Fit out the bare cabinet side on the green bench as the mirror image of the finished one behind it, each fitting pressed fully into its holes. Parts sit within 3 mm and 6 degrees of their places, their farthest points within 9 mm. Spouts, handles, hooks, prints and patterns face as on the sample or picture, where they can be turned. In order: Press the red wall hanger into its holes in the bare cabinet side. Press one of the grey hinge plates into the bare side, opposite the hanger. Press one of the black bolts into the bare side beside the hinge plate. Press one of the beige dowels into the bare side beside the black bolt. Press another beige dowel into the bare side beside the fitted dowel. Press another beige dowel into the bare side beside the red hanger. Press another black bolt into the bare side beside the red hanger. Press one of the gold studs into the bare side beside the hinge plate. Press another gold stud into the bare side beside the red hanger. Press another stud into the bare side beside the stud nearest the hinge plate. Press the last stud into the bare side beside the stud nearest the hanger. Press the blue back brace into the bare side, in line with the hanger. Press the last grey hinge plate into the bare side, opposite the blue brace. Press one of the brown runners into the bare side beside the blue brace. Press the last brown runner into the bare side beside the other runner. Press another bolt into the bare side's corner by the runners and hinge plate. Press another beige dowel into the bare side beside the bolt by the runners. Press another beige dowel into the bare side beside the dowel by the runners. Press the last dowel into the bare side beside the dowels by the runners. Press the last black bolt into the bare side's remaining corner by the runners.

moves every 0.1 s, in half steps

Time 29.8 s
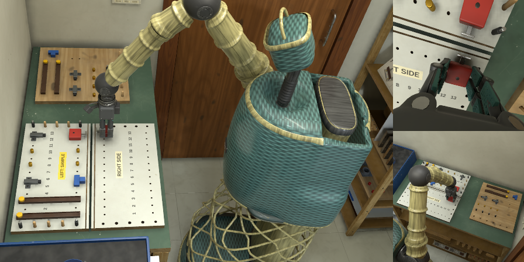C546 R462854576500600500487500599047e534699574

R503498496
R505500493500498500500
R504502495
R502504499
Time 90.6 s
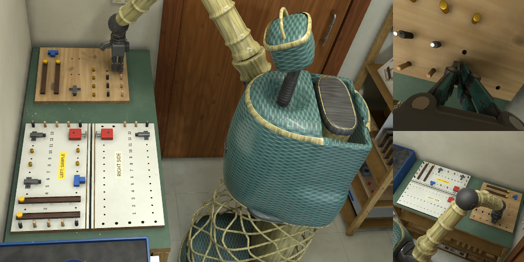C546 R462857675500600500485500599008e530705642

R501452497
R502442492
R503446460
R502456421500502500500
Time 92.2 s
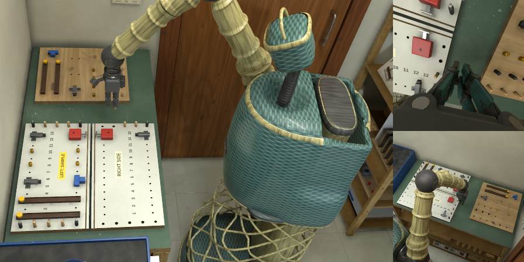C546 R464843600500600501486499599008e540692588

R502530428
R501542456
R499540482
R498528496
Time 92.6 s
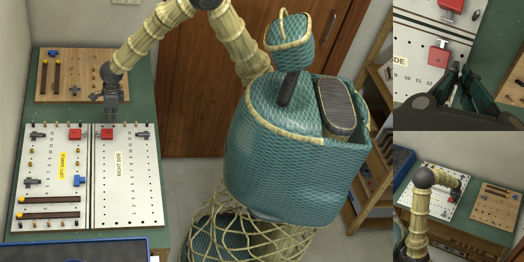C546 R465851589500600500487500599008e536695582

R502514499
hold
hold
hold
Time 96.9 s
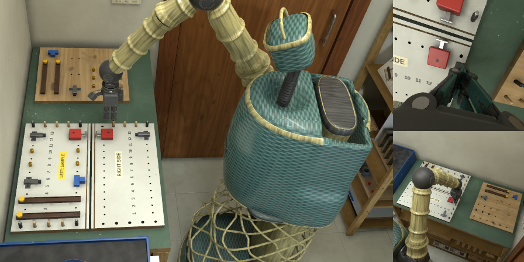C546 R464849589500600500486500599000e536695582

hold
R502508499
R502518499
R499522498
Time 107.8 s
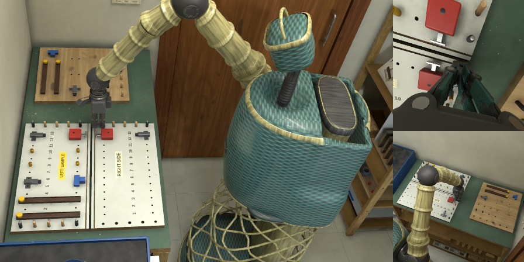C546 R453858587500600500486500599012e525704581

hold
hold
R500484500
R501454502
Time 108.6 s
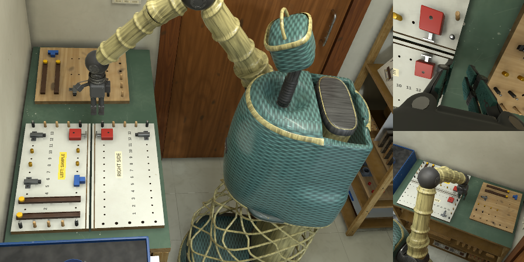C546 R450846599500600500487500599030e530698589

R475498605
R475500605e480512563
R475500605e481514561
R475500605e483516561
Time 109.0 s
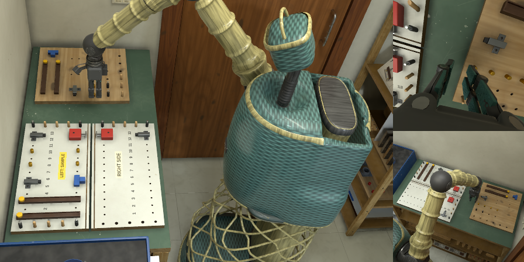C546 R445846622501600499486501599030e526701604

R475500605501498502500e484518563
R475500605
R474500603
R475500605
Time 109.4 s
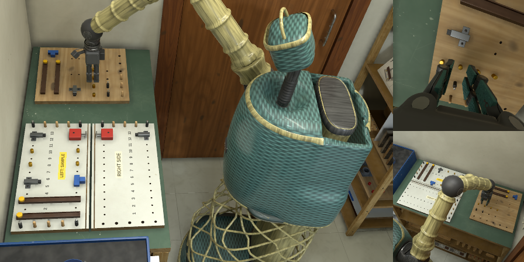C546 R439846646500600499486501599030e523705619

R476502602
R478504597
R481514581
R485526561
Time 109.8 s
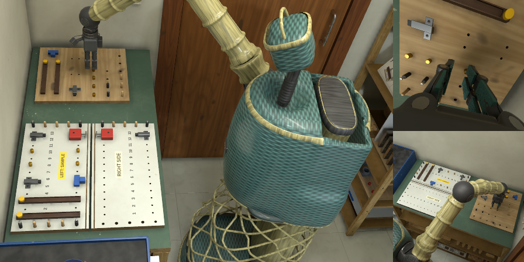C546 R434847667500600499486501599030e520712633

R491532534
R497528511
R500516500
R501506497
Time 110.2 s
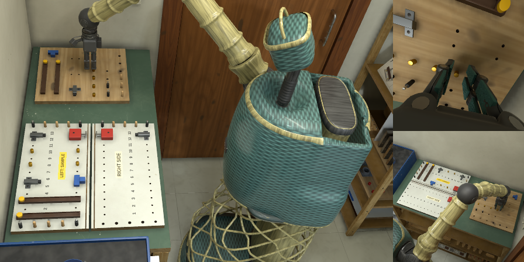C546 R433853671500600500486500599030e517716636

hold
hold
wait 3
R501498497
hold
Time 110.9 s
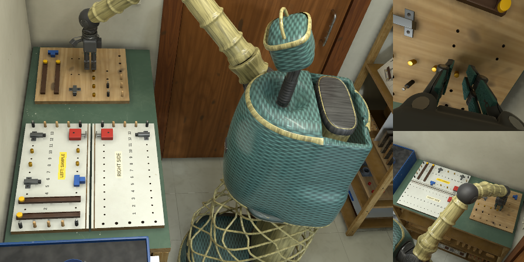C546 R433853671500600500486500599030e517716636

hold
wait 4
R499508498
R499518498
R500524500
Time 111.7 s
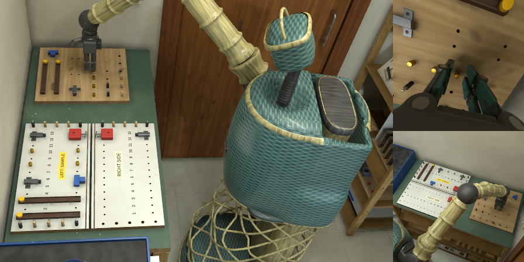C546 R433855671500600500486500599030e516717636

R500522500
R500514500
R501506497
hold
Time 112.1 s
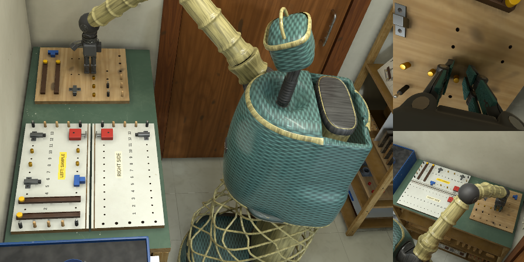C546 R433859671500600500486500599030e514719637

hold
R500500500500500500469
hold
hold
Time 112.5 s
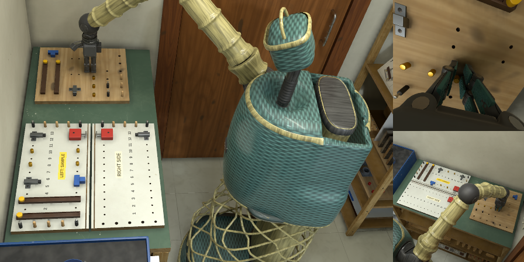C546 R433859671500600500486500599012e514719637

hold
hold
hold
R500486500
R502470499
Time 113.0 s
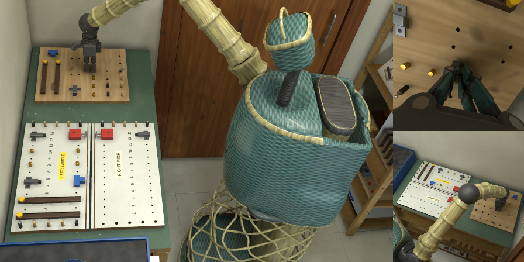C546 R433858671500600500486500599011e515718637

R502454499
R505444493
R520444466
R538454436e534448450
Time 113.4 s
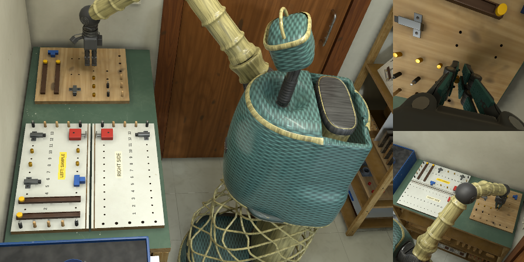C546 R435848668500600500486500599011e520711634

R550470416e533450439
R555488408
R555500408
R556502410
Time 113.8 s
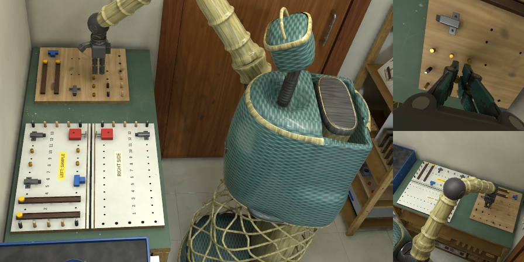C546 R446844649499600500486500599011e528701621

R557500408
R557498405
R556498406
R557500408
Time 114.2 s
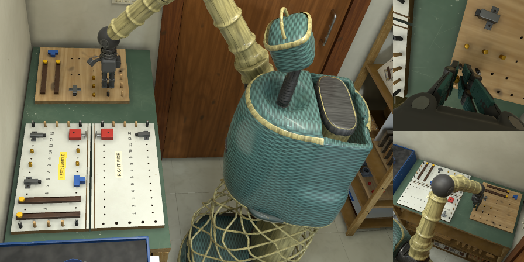C546 R459844629499600500486500599011e535694608

R555500408
R557500408
R556498406
R556500406499502498500e535484435
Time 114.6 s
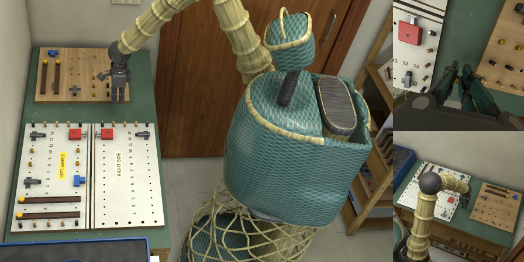C546 R471844609499600500486500599011e542689595

R556500406e537486434
R556500406e539486442
R557500408e541488446
R555498408
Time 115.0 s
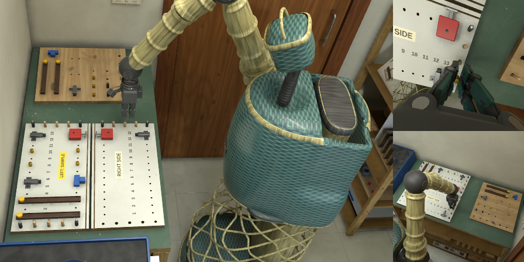C546 R483844588500600501487499599011e551686580

R554500407
R554502407e537490464
R552506412e525490491
R547516419e509496500
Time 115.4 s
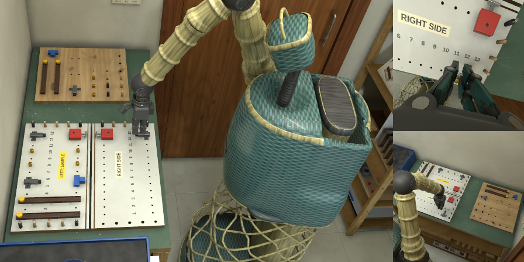C546 R495844569500600501487499599011e560685571

R535532442e487508493
R518542465e469516490
R505538484
R501528497
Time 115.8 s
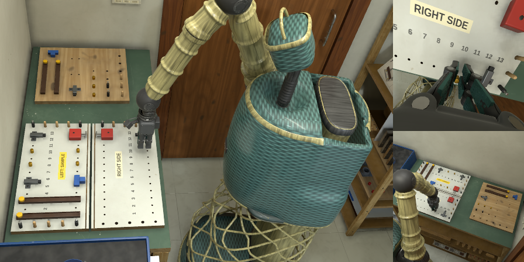C546 R500852560500600500486500599011e555687569

R500514500
hold
hold
hold
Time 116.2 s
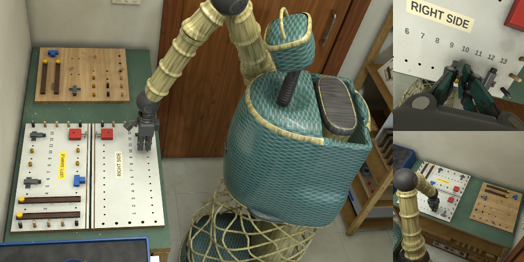C546 R501854560500600500486500599011e553688569

hold
hold
R500500500
R501500502
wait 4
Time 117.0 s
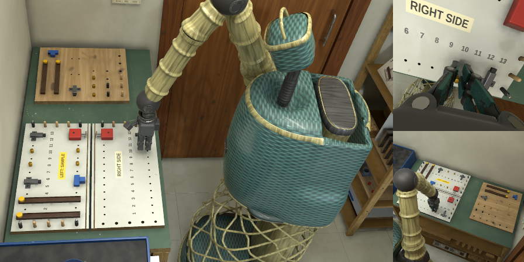C546 R501854560500600500486500599011e553688569

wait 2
R500502500
R500506500
R500508500
R500508500
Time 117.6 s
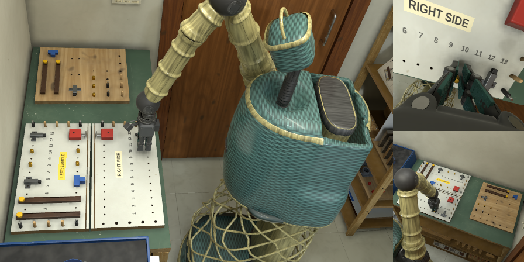C546 R501855560500600500486500599011e552689569

R500510500
R500514500
R500510500
hold
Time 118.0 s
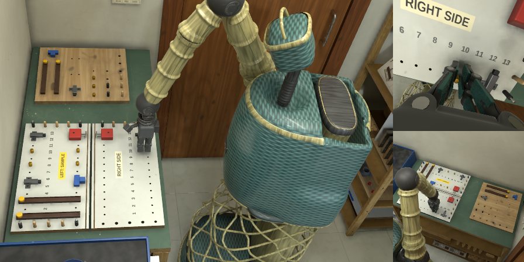C546 R501857560500600500486500599011e550690569

hold
R500508500
R500510500
R500510500
R500508500500500500513
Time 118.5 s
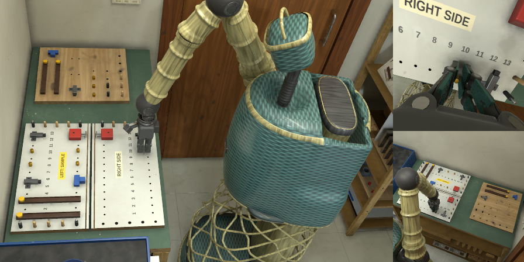C546 R501858560501600500486500599011e550690569

R500508500
hold
hold
R502496499
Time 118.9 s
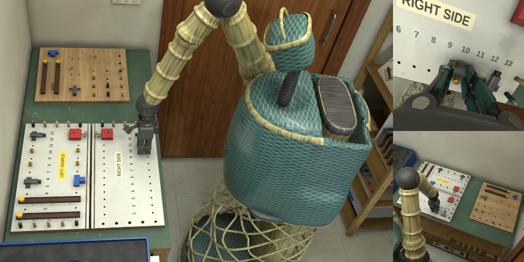C546 R501858560501600500486500599024e549691568

R500488500
R500478500
R500476500
R502482499
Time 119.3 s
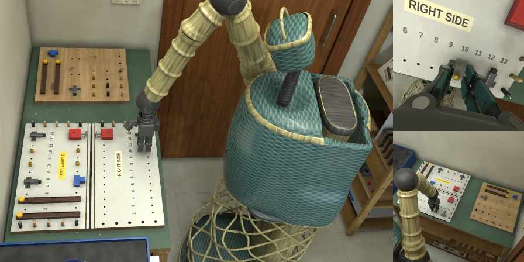C546 R501854560500600500486500599024e552689569

R500490500
hold
hold
R500500500500500500476
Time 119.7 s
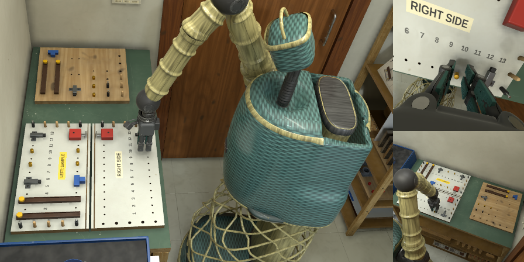C546 R501854560500600500486500599024e554688569

hold
hold
hold
hold
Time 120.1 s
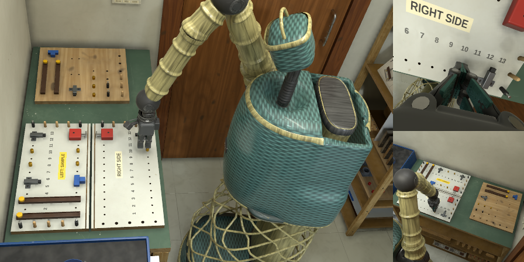C546 R501854560500600500486500599000e554688569

R500508500
R500518500
R500520500
R499516498
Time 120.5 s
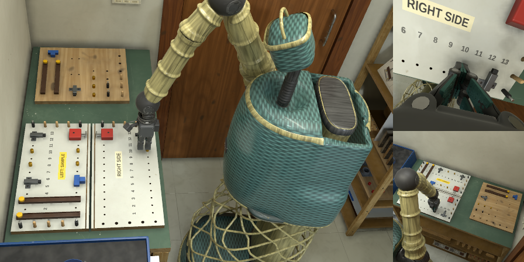C546 R501856560501600500486500599000e551689569

R500520500
R500524500
R500528500
R500530500
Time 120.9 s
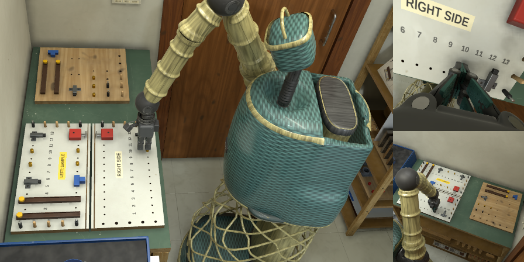C546 R501856560502600500487501599000e550690569

hold
hold
R500512500
R500492500
R496466505
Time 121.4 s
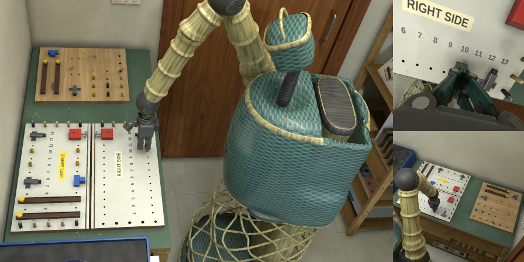C546 R500855560501600500486500599000e552689569

R492446514501500502530
R473450542
R453470569
R441488585
